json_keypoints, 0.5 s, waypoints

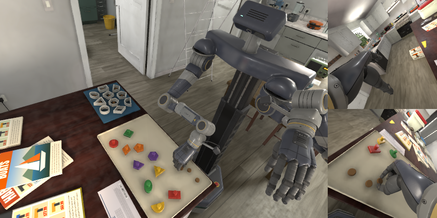R 441 101 19, 2 0 -100, 100 1 2, 9, tips 14 28 124, 15 62 125, 6 43 74, -10 40 66, -21 39 59. L 489 382 409, 40 15 -91, -85 -31 -42, 96, tips 15 12 123, 21 -106 124, 4 -106 125, -13 -107 122, -28 -104 102. Base. Camera 880 356 821, -53 -52 -67, -77 63 12
{"right": {"points": [439.2, 101.1, 139.0, 426.7, 101.3, 18.8, 455.8, 101.4, 19.3], "thumb": [14.5, 28.3, 124.5], "index": [15.4, 61.5, 125.3], "middle": [6.3, 43.4, 73.8], "ring": [-9.8, 40.2, 65.6], "little": [-21.0, 38.9, 59.0]}, "left": {"points": [441.3, 364.4, 517.9, 439.6, 364.1, 384.6, 538.4, 399.8, 433.7], "thumb": [15.1, 12.0, 123.1], "index": [21.1, -105.7, 124.2], "middle": [4.0, -106.2, 125.3], "ring": [-12.5, -106.9, 121.5], "little": [-28.1, -104.4, 102.2]}, "base": [0.0, 0.0, 0.000]}

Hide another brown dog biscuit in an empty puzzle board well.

{"right": {"points": [438.2, 83.0, 166.1, 428.2, 83.2, 45.8, 454.0, 82.5, 46.4], "thumb": [14.7, 30.5, 124.2], "index": [15.2, 59.4, 124.8], "middle": [6.3, 43.3, 72.6], "ring": [-9.8, 40.2, 63.6], "little": [-20.8, 38.9, 57.6]}, "left": {"points": [442.0, 364.6, 517.7, 440.2, 364.3, 384.5, 539.1, 400.0, 433.6]}, "base": [0.1, 0.0, 0.000]}
